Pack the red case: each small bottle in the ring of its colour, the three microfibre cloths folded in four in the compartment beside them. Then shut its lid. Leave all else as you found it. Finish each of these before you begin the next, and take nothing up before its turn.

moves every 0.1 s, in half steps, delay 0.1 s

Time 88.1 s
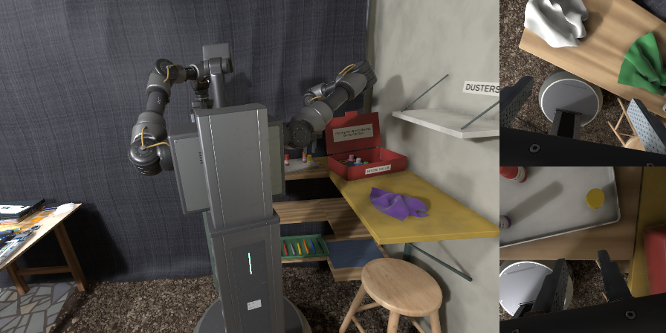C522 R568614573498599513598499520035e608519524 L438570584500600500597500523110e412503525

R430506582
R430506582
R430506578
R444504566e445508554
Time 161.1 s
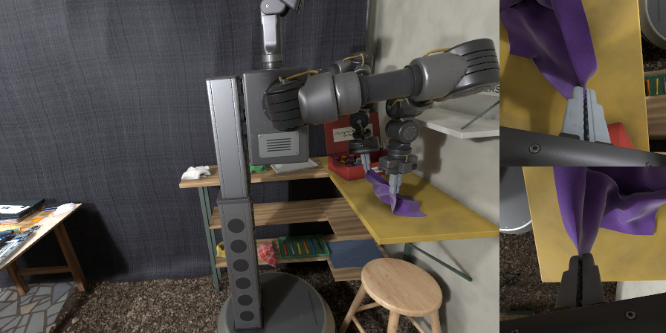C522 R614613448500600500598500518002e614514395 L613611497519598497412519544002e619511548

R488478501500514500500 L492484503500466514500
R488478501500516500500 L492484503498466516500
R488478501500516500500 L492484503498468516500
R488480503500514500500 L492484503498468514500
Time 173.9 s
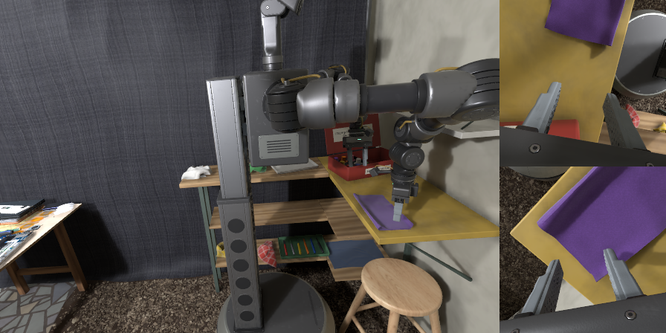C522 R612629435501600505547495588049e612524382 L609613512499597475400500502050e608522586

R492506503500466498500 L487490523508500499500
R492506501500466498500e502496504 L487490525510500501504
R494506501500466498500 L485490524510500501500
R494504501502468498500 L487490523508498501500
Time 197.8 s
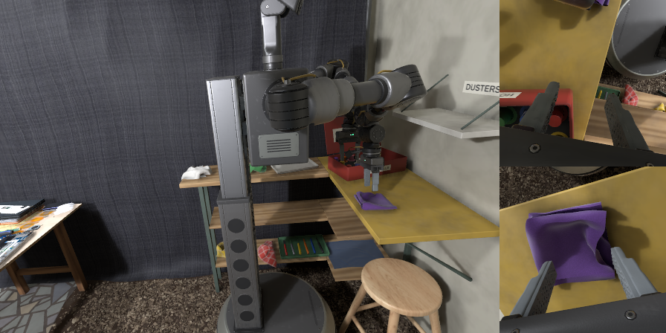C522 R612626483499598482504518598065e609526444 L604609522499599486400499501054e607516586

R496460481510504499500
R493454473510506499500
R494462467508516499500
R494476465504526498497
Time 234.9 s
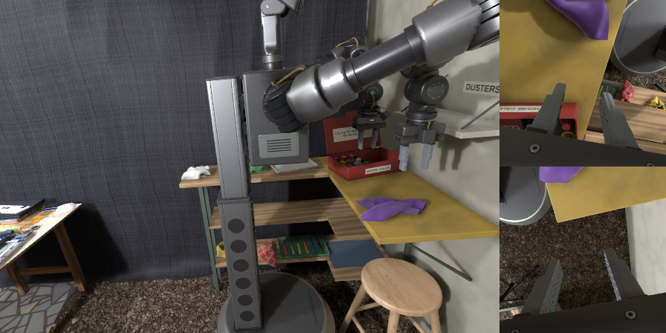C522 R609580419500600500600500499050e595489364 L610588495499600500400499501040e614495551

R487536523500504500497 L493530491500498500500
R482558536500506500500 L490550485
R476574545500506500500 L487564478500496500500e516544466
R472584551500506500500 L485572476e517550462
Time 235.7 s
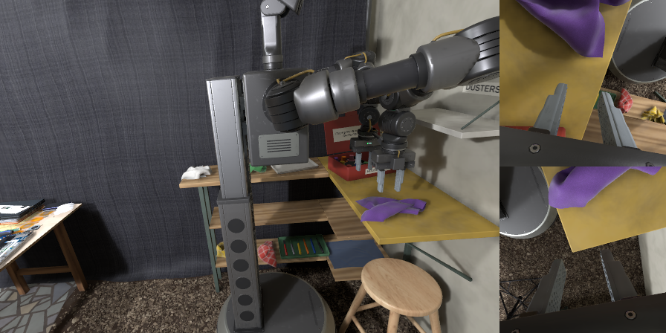C522 R601606435500600499600500492042e609506381 L605610488499600501400499498037e619511541

R472582551502506500496 L483570478498496500500
R472584551500508500500e520578571 L483572476
R474580549500506498500e516574570 L485568476500498498500
R479564540500504498500e510558552 L488554482500498498500
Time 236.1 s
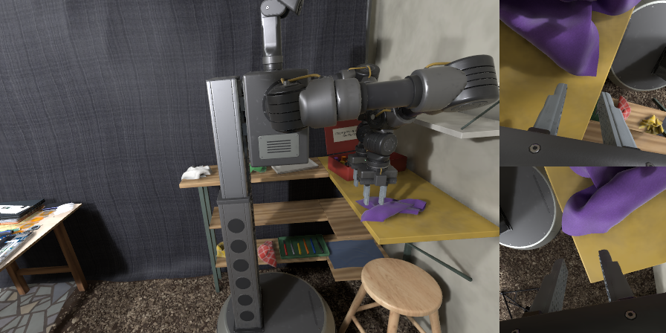C522 R595623445500600500599500487038e614522395 L602625483499600500400499495037e620524534

R482546530502504500500 L492538487
R488528515 L493524493500498500500
hold
hold
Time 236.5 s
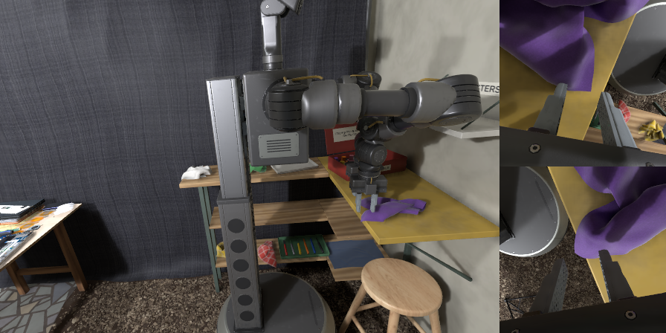C522 R592631450500600500599500485038e615531403 L600632481500600501400500494037e620531529

L500500500
hold
R500504500 L500504500
R500510500 L500510500
R500520502 L500518500
R500528502 L502526500
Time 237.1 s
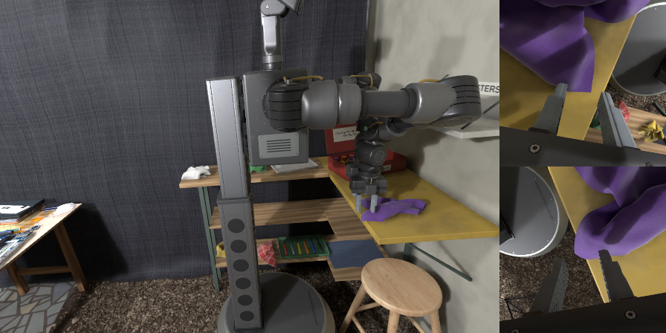C522 R592632450500600500599500485038e615532403 L600633481500600501400500494037e620532529

R500530502 L502530500
R498526500 L500528500
R500520500 L500520500
R498514500 L498514500
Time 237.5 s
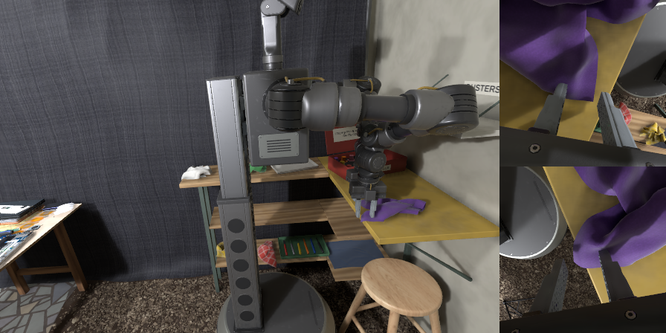C522 R592638450500600500599500485038e615537403 L601638481499600501400499494037e619537529

R500508500
L500504500
hold
L500502500
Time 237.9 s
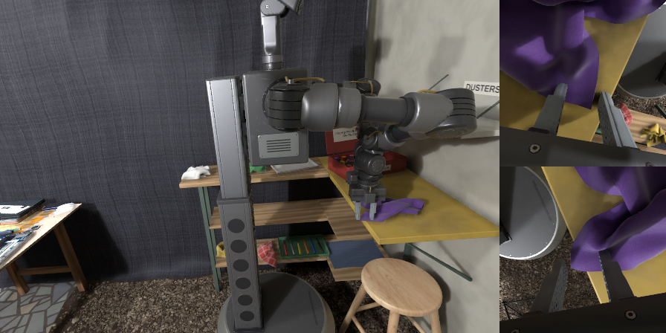C522 R592640450500600500599500485038e615539403 L601640481500600501400500494037e619538529

R500502500500500500500
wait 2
R502502500
R506502499
R510502497
R514502498
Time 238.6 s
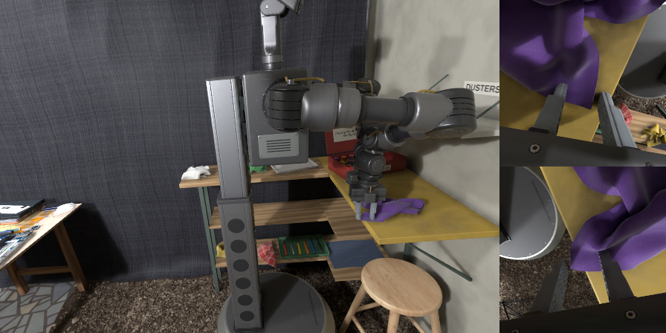C522 R593640450500600500599500485037e615539403 L601640481500600501400500494037e619538529

R516502498
R517502496500500500497
R517502496
R517502496
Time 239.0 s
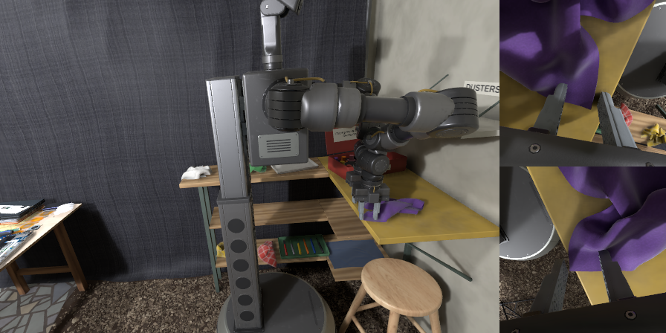C522 R596640450500600500599500485037e615539402 L601640481500600501400500494037e619538529

R513502495
R510502497
hold
hold
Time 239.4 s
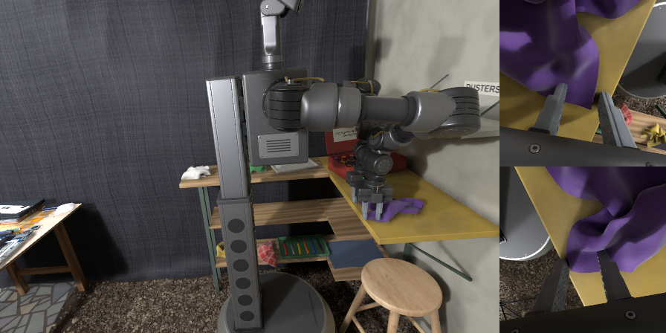C522 R598640449500600500599500485034e615538400 L601640481500600501400500494037e619538529

hold
R502502498500500500494 L500502500500500502492
hold
hold
hold
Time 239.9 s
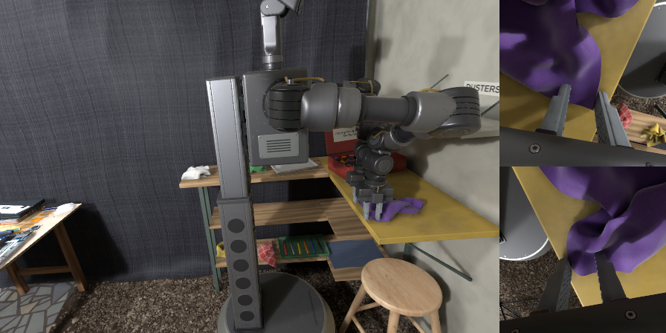C522 R598640449501600500599499485028e615538400 L601640481500600500400500494029e619538529

R500502500500500502493 L500502500500500500492
hold
L498502500
hold
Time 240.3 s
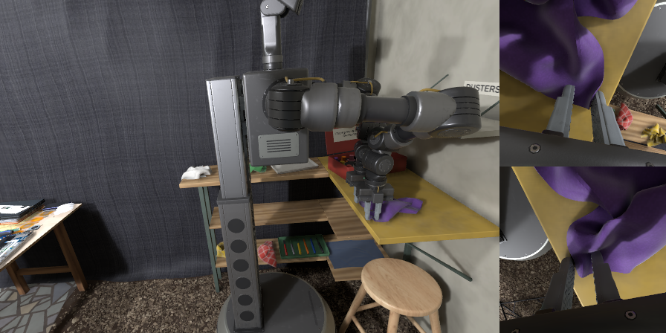C522 R598640449500600500599500485021e615538400 L601640481500600501400500494021e619538529

R498502500
R498502500500500500492 L500502500500500502493
hold
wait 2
R500502500500500500495 L498502500500500500494
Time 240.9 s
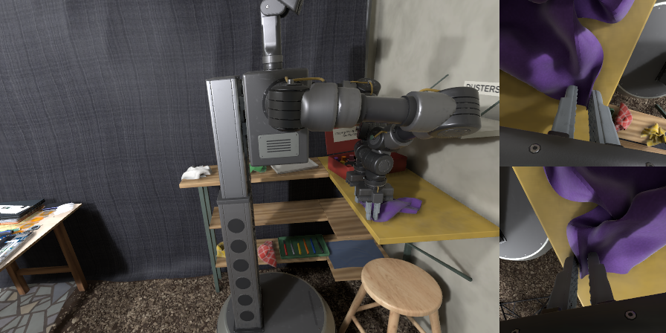C522 R598640449500600500599500485014e615538400 L601640481500600500400500494015e619538529

hold
hold
R498502500500500502495
hold
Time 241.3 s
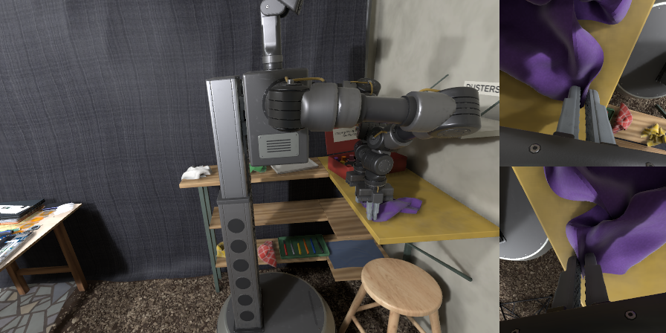C522 R598640449501600500599499485007e615538400 L601640481500600500400500494008e619538529

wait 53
L500500500
L500498500
L500498502500500500495
L500496502
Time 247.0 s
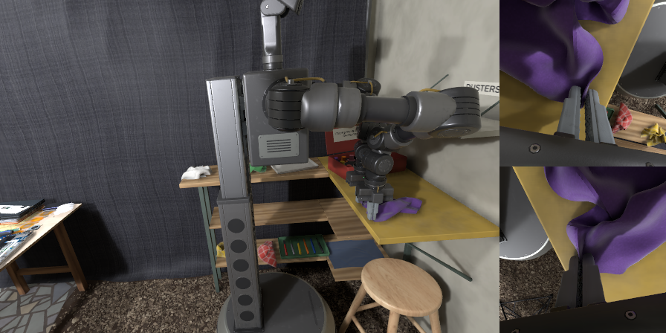C522 R598640449500600500599500485003e615538400 L601639481500600500400500494007e619538529

L500496500
hold
hold
hold
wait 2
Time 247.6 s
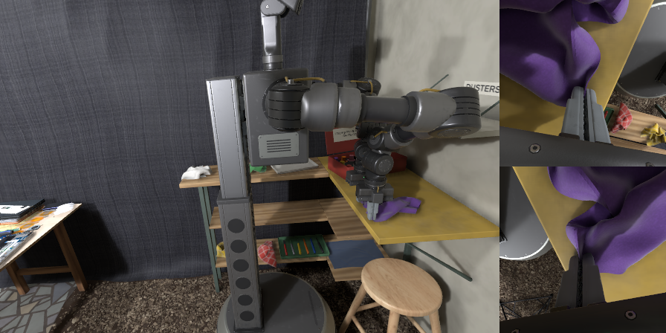C522 R598640449500600500599500485003e615538400 L601639481500600500400500494002e619538529

R501494494500498500500 L502492500
R503484488500496500500 L502482498500502500500
R506472483500494500500e502466484 L502470496500504500500e502470498
R507462479500492500500 L502462496500504500500e502466498
R507458477500490500500 L502458496500504500500e502464500
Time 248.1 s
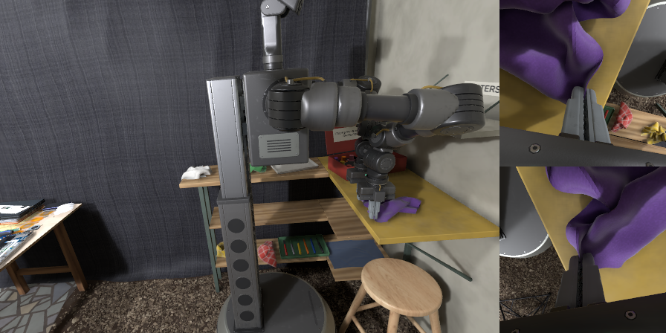C522 R599637447500600500599500488003e615535398 L601636481500600500400500496002e620535529

R507458477500490500500 L502460496500506500500e502464502
R509460477500490500500 L507460495500506500500
R509458475500492500500 L507460493500506500500
R511458475500492500500 L509458493
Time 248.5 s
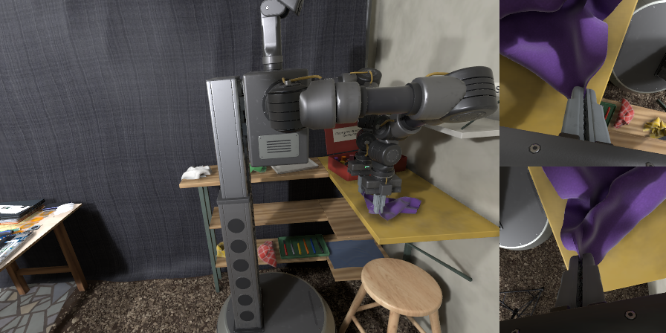C522 R600628443500600500600500495003e614527393 L602627480500600500400500499002e620527529

R511458475500494500500 L511458493
R513458475 L513458492
R515456476 L515458490
R517456474 L517458490
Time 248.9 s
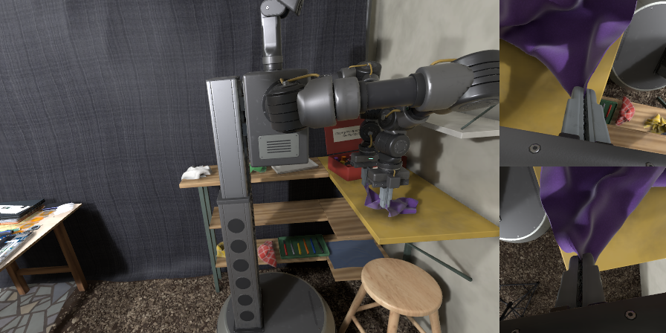C522 R603620437501600501600499499003e612519386 L604619478500600500400500501002e620520529

R519456474 L517458490
R519458474 L517460490
R519458474 L517458490
R519458474e483458476 L517458490e494462497
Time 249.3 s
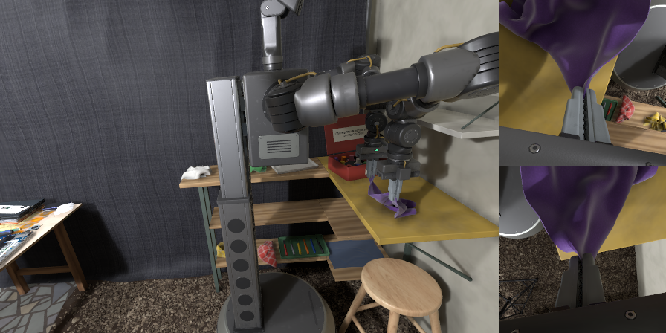C522 R607611432500600501600500499003e609511379 L608610476500600500400500501002e619514529

R517456476e481458474 L517458490
R517456476 L517458490
R517458474 L515460490
R521456474 L517458490
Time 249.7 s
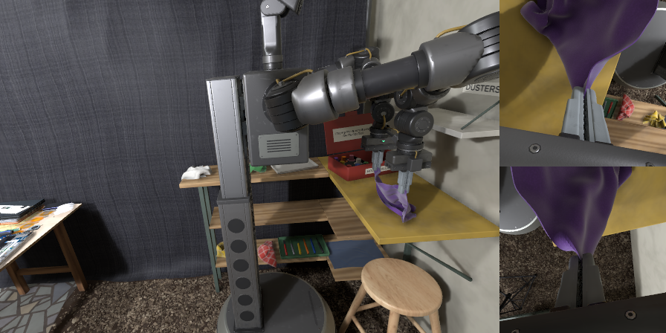C522 R610602427500600501600500499003e605504373 L611602474500600500400500501002e618507529

R519458474 L517460490
R517458474 L517458490
R517458474 L515460490
R515466480 L513466492
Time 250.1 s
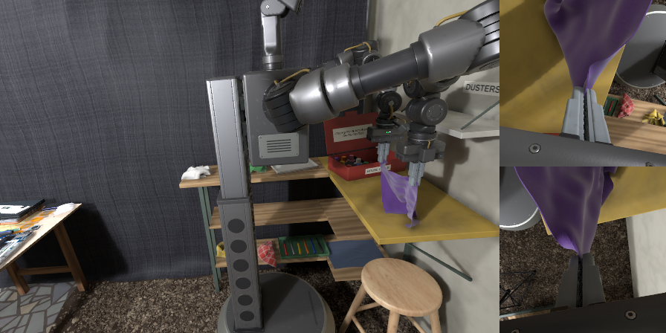C522 R614593422500600501600500499003e601498368 L615593472500600500400500501002e616501529

R512474485 L511476493
R505486493 L506486499
hold
hold
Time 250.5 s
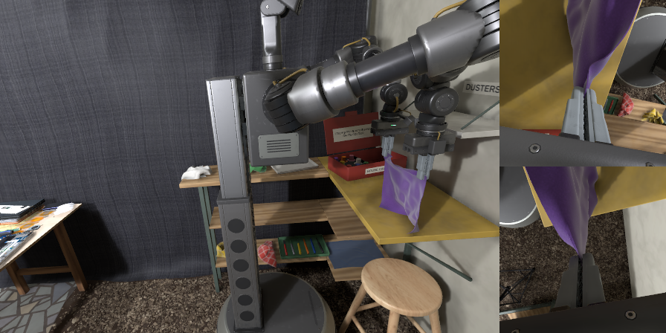C522 R617588418500600501600500499003e598495365 L617588471500600500400500501002e615498528

hold
R500500500
hold
hold
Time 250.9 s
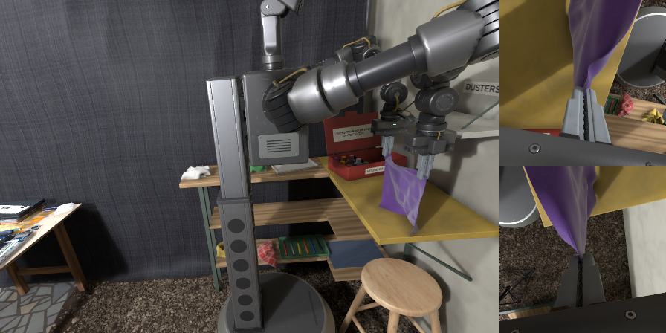C522 R617588418500600500600500499003e598494365 L617588471500600500400500501002e615498528

hold
L500500500
hold
R500496500 L498496500
R498490500 L498490500
R498482500 L498482500e492478497
R496476500 L496476502e490468501
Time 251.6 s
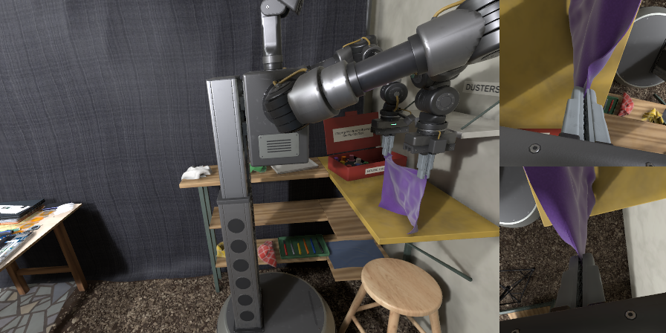C522 R617587418500600501600500499003e598494365 L617587471500600500400500501002e615497528

R494472499 L494472501e486462500
R494470497 L494470501e486466502
R496476498 L496476502e488474501
R498482498 L498482502
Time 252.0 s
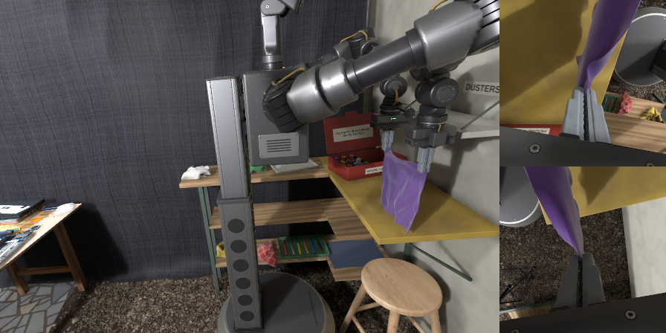C522 R616581418501600501600499499003e596490364 L616582471500600500400500501002e612490528

R498488500498500502500 L500490502
L500496500
hold
hold
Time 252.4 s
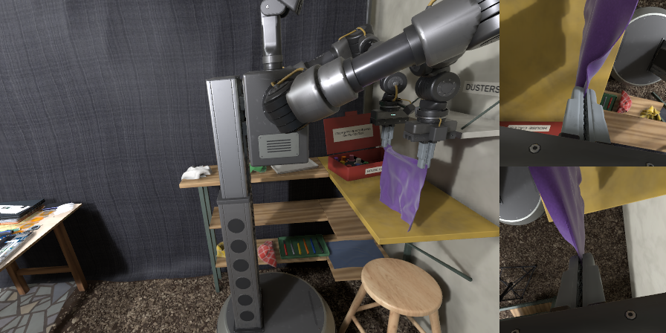C522 R615579418500600500600500499003e595489364 L616579471500600500400500501002e611488529

hold
hold
R500500500
hold
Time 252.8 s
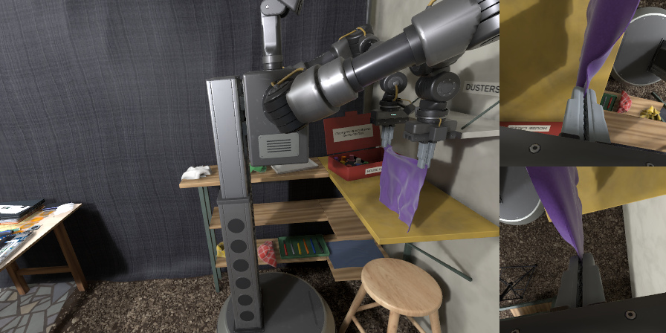C522 R615579418500600500600500499003e595489364 L616579471500600500400500501002e611488528

hold
hold
hold
hold
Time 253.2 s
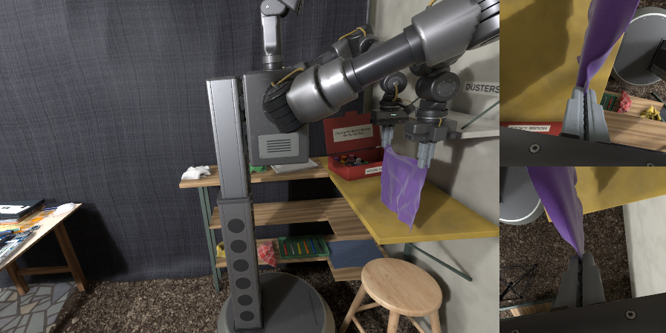C522 R615579418500600500600500499003e595489364 L616579471500600500400500501002e611488528

hold
hold
hold
hold
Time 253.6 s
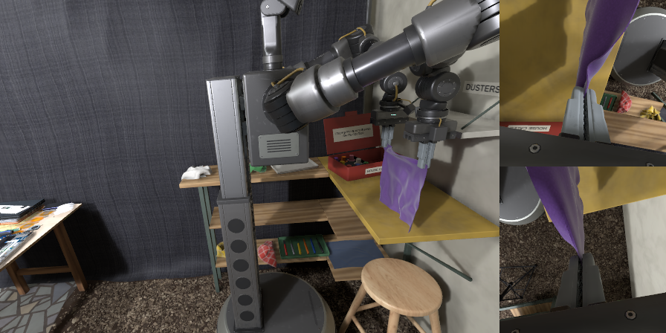C522 R615579418500600500600500499003e595489364 L616579471500600500400500501002e611488528

hold
R508502501 L508502501
R516506500 L516506502
R528512499 L528510501
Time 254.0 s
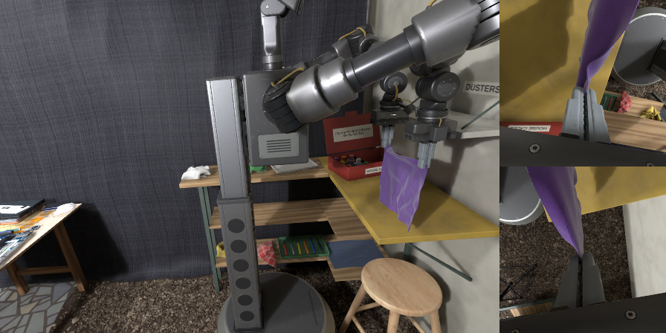C522 R616579418500600500600500499003e595489365 L616579471500600500400500501002e611488528

R534514498e509506509 L534512500
R534516498e509504509 L534514498
R528514499 L528516499
R514516500 L514518502500500500500
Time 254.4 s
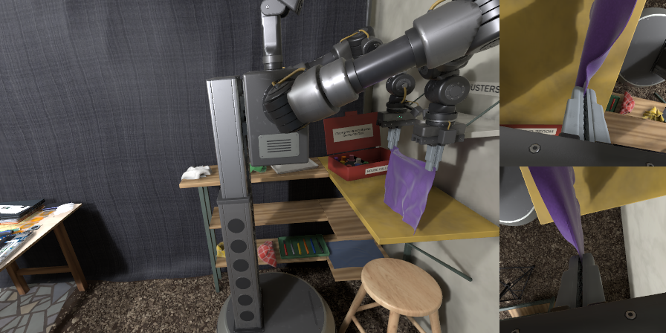C522 R622582418499600500600501499003e597490366 L623582471500600500400500501002e612491528

R500518502 L500518502
R488518501 L488518501
R482516500 L482516500
R476514501 L476514499
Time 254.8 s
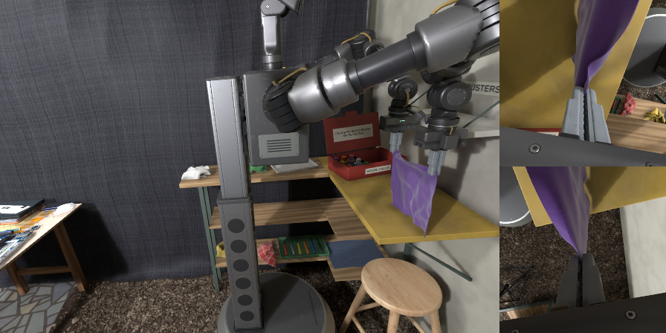C522 R623585418500600500600500499003e598493367 L624586471500600500400500501002e613493527

R472514501 L472514501
R472514501 L471514503
R472516501 L471516503
R470522500 L472522501
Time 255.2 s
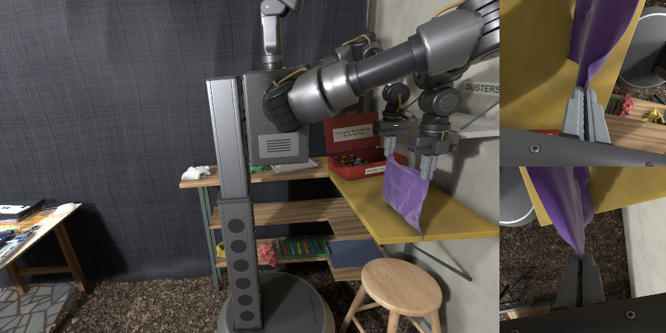C522 R618588418500600500600500499003e598495366 L618589471500600500400500501002e614495527

R468528500 L470528500
R468532500 L468534500
R470534500 L470534500
R472536501 L470536500e503518488
